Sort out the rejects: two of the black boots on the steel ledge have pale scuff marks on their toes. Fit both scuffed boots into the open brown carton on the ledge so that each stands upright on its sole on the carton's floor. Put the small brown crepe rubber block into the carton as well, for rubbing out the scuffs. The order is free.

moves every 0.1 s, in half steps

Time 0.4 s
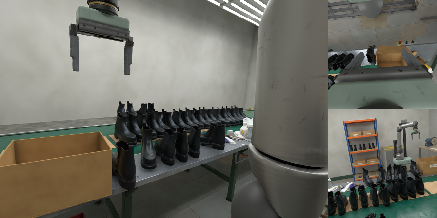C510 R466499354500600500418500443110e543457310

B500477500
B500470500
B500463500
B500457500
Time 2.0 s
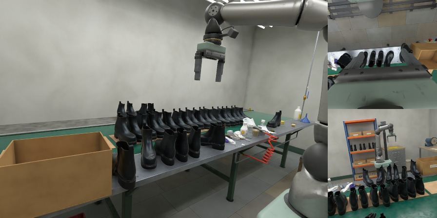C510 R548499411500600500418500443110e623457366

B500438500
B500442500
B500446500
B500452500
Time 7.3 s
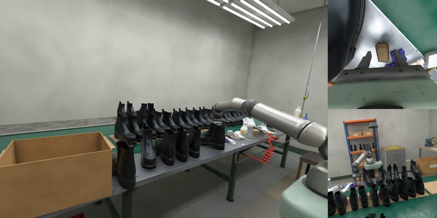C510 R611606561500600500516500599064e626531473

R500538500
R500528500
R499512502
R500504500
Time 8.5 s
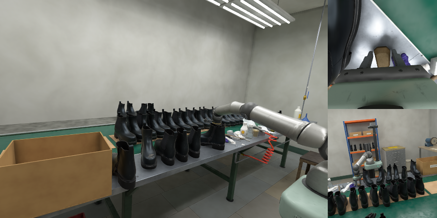C510 R611612561500600500516500599055e625535474

hold
R500500500500500500497
hold
R500500500500500500497
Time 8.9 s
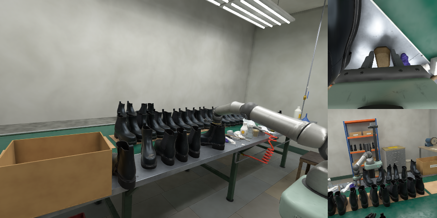C510 R611612561500600500516500599049e625535474

hold
R500500500500500500497
hold
hold
hold
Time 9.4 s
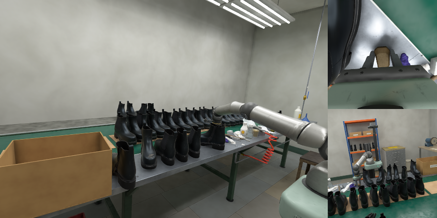C510 R611612561500600500516500599044e625535474

R500478500500500500497
R500452500500500500508
R504424495500498500500
R506404490500496500500
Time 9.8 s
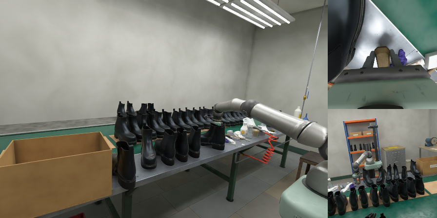C510 R611602561500600500516500599044e625530472

R515390478500490500500
R524386466500486500500
R528388462500484500500
R525390458499482497500
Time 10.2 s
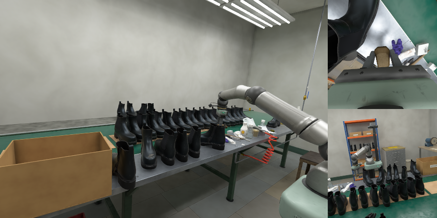C510 R616578554499600501506499600044e625510464

R510404452498482499500
R488422448498480499500
R460448439498480499500e475450443
R434470433500480500500
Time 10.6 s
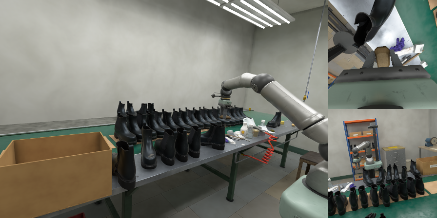C510 R613560543500600500491500600044e623496453

R415486428501480498500
R407494425500482500500
R401498424500482500500
R401498424500480500500
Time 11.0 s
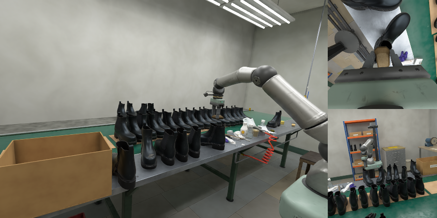C510 R593558526500600500477499597044e616488439

R401498424498480499500
R403498423498480499500
R403498423500480500500
R404498426499480502500
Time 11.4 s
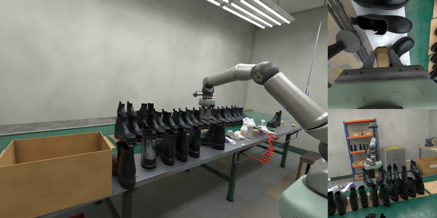C510 R571558510500600500462500592044e610486429

R411498431500482500500
R421498439500484500500
R441498453500488500500
R462498470499492502500e485508483
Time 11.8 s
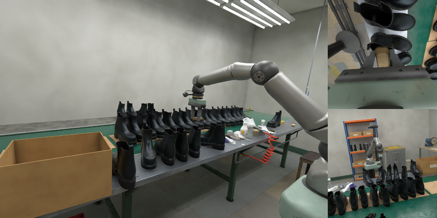C510 R554558496500600500451500587044e605487422

R480500486e489506489
Re496502499
hold
hold
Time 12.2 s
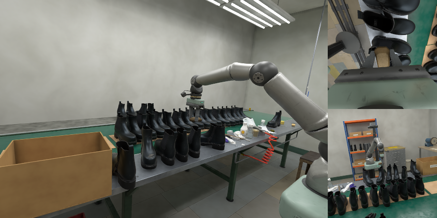C510 R552558495499600500450500586044e604488421

B500501500
B500504500
R500500500501500498500 B500510500
B500518500
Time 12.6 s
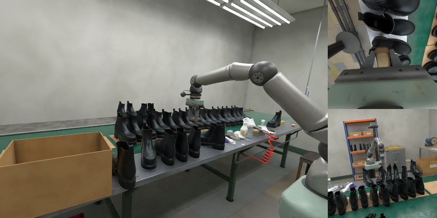C510 R550558494500600500450500586044e602488420

R499500497 B500526500
B500533500
B500539500
B500545500
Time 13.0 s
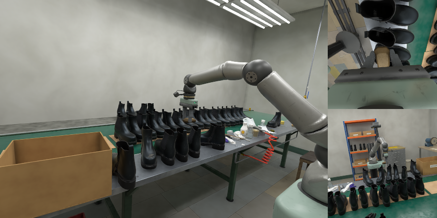C510 R539558485500600500449500586044e590488412

B500550500
B500555500
B500559500
B500563499
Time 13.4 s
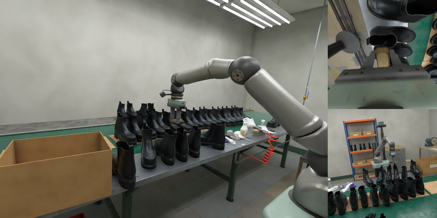C510 R519558472500600500449500586044e571488398

B500566499
B500568500
B500570500
B499570500
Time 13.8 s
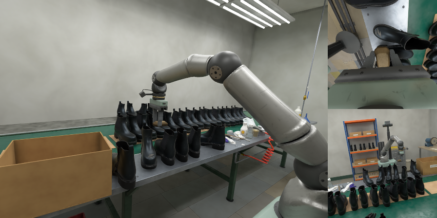C510 R494558454500600500450500586044e546488381

B499570500
B500569500
B500567500
B500565500
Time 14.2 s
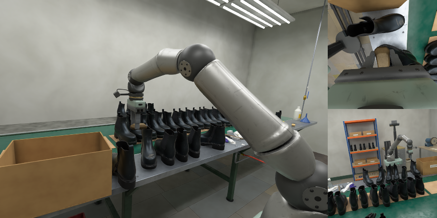C510 R469558436500600500450500586044e521488363

B500562499
B500557499
B500552500
B500547500
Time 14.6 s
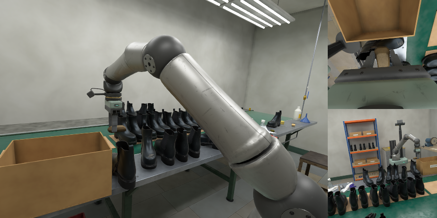C510 R448558422500600500450500586044e500488348

B500542500
B500536500
B500529500
B500522500
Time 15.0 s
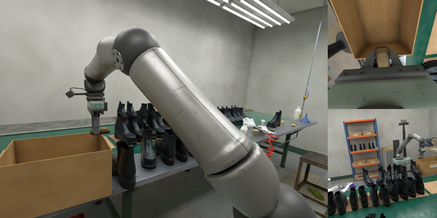C510 R435558412500600500450500586044e486488339

B500515500
B500507500
hold
hold
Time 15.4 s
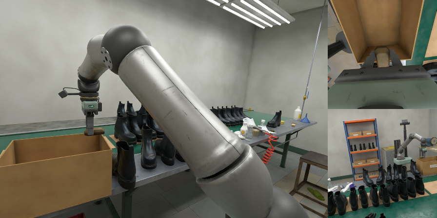C510 R431558410500600500450500586044e483488337

hold
hold
R493522495
R487548490500498500500
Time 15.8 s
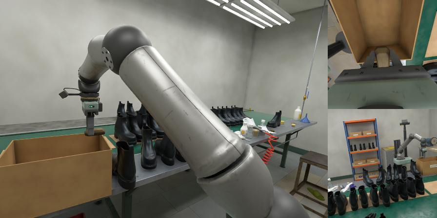C510 R431559410500600500450500586044e483488337

R488578493
R495598496
R499610497
R498612499
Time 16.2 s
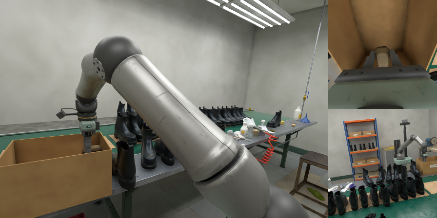C510 R429580409500600500449500586044e478494338

R499614502
R500610500
R501592498
R500570500
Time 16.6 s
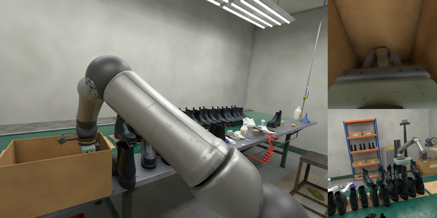C510 R429603409500600500449500586044e473503341

R502546501
R500528500
R500512500
R500504500
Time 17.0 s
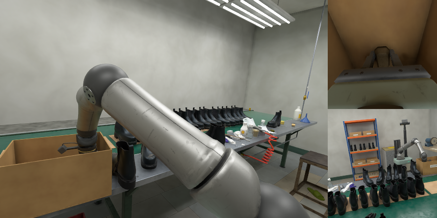C510 R429611409500600500449500586044e471506343

hold
hold
R500500500500500500516
hold
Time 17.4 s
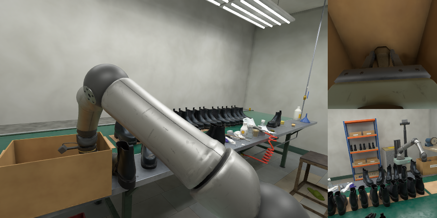C510 R429611409500600500449500586059e471506343

hold
hold
R500488500
R500468500
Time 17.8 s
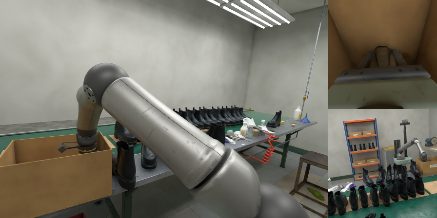C510 R429609409500600500449500586060e471506343

R500440500
R500416500
R500398500e519460479
R500392500
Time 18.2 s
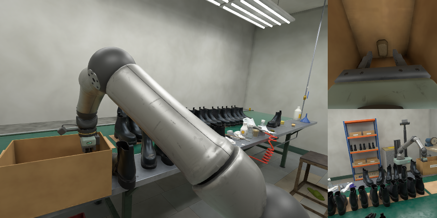C510 R429589409500600500449500586060e475498339

R498392499
R500390500
R504398501500494500500
R511412504500486500500
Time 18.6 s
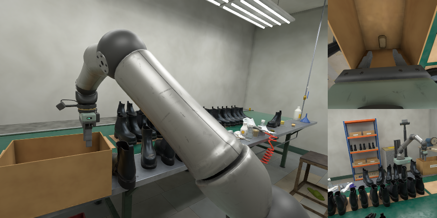C510 R430566409500600500446499584060e481490336

R524438510500468500500
R543470517500444500500
R555492519498428499500
R558498521498422499500
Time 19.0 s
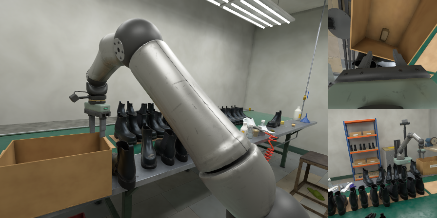C510 R440560412500600500415500553060e488484338

R558500521500422500518
R558500523500422500500
R557498520500422500500
R557498520500422500500
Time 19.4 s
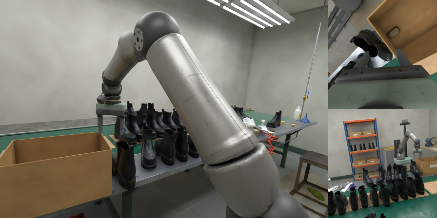C510 R453560417500600500400500495078e497479342

R557498520500426500500e531486510
R550500520501432498500
R541498516501442498500
R530498512500460500500
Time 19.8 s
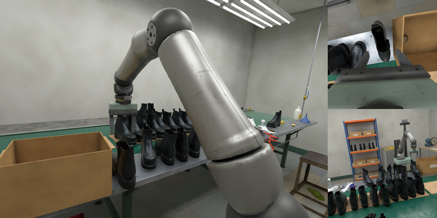C510 R463559421500600500413500450078e504476344

R517500507500476500500
hold
hold
hold
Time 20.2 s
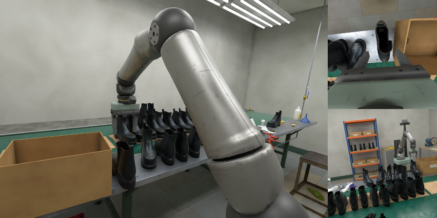C510 R464559421500600500417500444078e505476345

R496520499
R494542498
R494560498
R496570499
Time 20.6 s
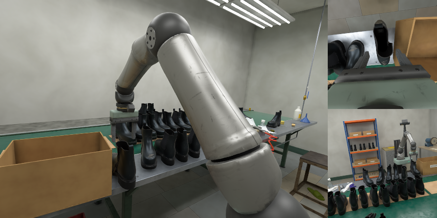C510 R463569421500600500417500444078e503478346

R498572499
R500564500
R500546500
R500530500
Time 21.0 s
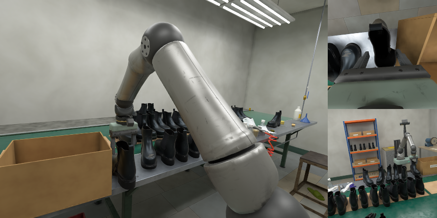C510 R463582421500600500417500444078e500481349

R500516500
hold
hold
R500498500500500500492
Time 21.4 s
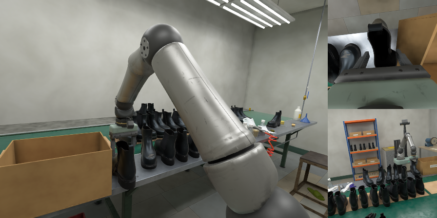C510 R463583421500600500417500444075e500482350

hold
R500500500500500500492
hold
R500500500500500500492
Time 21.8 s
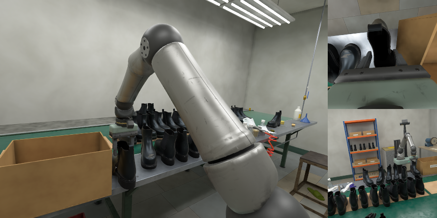C510 R463583421500600500417500444054e500482350

hold
R500500500500500500492
hold
hold
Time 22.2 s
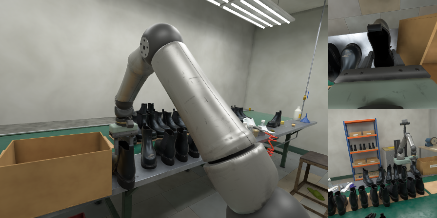C510 R463583421501600501417502444052e500482350

hold
R498504499499500504492
hold
hold
R498486499
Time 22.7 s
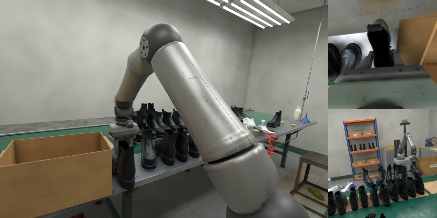C510 R463583421501600501417502444052e500482349

R498466499
R502438501499500502500
R500414500
R497396501
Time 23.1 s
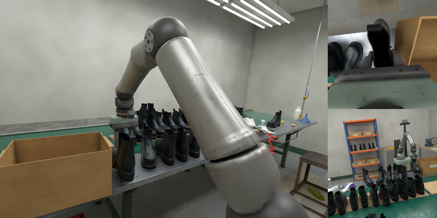C510 R463571421500600499417500444051e503478347

R500386500
R502380501
R500382500
R499394502
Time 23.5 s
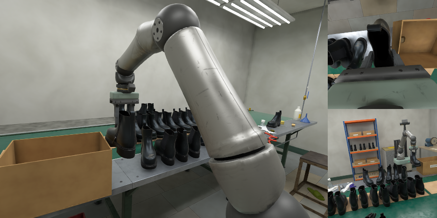C510 R463545421500600499417500444051e508474343

R499410502
R500434500
R500456500
R500478500
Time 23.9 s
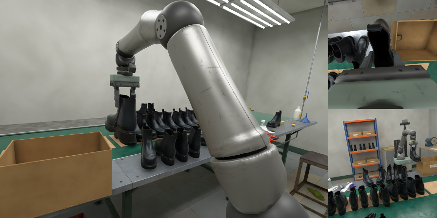C510 R463530421500600500417500444051e509473343

hold
R500498500
hold
R498498499502498501500
R489498496502488501500
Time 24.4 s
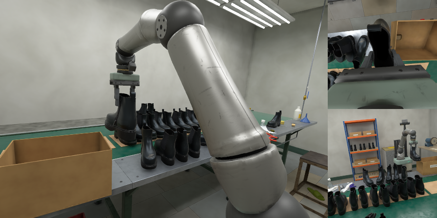C510 R463529421500600500418500443051e509473343

R476496490500478500500
R460498486500464500500
R449498482502452501500
R440496477502444501500
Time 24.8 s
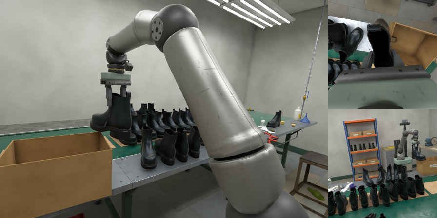C510 R453529417500600501440501420051e507475343

R435498474500440500500
R434500476500440500500e468520505
R435498474501440503500
R435496474501438503500
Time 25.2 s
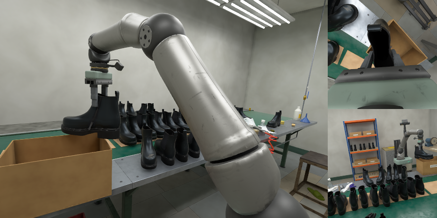C510 R439529412500600500483500401051e500479345

R434496476502438501500
R434498476502438501500
R435498474502440501500
R440498477499446502500
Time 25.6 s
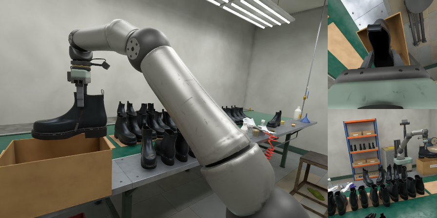C510 R424529406500600501530501405051e493485347

R447498481499452502500
R463496485500464500500
R477498489500478500500
R489498496499490502500
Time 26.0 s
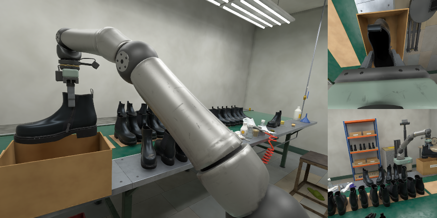C510 R417530404500600501552501415051e487492349

hold
R500496500
hold
R500500500
R500516504501498503500
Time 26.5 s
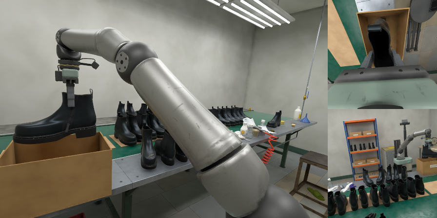C510 R416530404499600501552501415051e486492349

R497538512503498503500
R495562519504498501500
R489580523
R485588526
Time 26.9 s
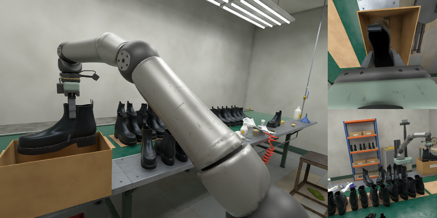C510 R415543408498600503553504415051e487492350

R485588526
R485588526
R486588525
R488586519
